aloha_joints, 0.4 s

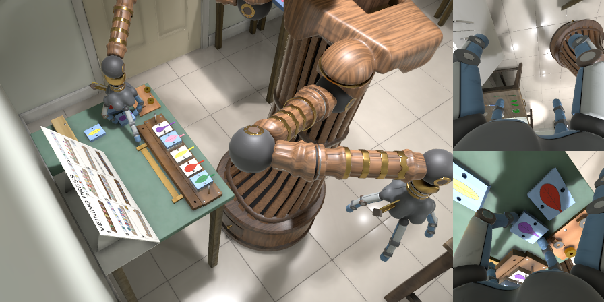R joints 56 95 -115 110 86 -65 -126, 618 -310 20, 0 0 -100, -100 -1 0, 66, tips 0 -42 180, 146 0 158, 0 44 179, -146 0 157. L joints 14 107 72 132 -114 -91 -17, 148 626 345, 0 0 -100, 68 -74 0, 195, tips 0 110 179, 110 0 179, 0 -110 179, -110 0 179. Torso joints 283. Camera 831 803 1383, -31 -47 -83, -88 48 6
[0.252, 1.874, 1.262, 2.310, -1.997, -1.587, -0.297, 1.00, 0.000, 0.110, 0.179, 0.110, 0.000, 0.179, 0.000, -0.110, 0.179, -0.110, 0.000, 0.179, 0.972, 1.656, -2.002, 1.925, 1.496, -1.137, -2.197, 0.34, 0.000, -0.042, 0.180, 0.146, 0.000, 0.158, 0.000, 0.044, 0.179, -0.146, 0.000, 0.157, 0.283]

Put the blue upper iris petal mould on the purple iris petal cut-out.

[0.253, 1.871, 1.267, 2.312, -1.992, -1.585, -0.299, 1.00, 0.000, 0.110, 0.179, 0.110, 0.000, 0.179, 0.000, -0.110, 0.179, -0.110, 0.000, 0.179, 0.974, 1.667, -1.993, 1.932, 1.507, -1.142, -2.198, 0.25, 0.000, -0.039, 0.179, 0.142, 0.000, 0.161, 0.000, 0.039, 0.179, -0.139, 0.000, 0.163, 0.285]
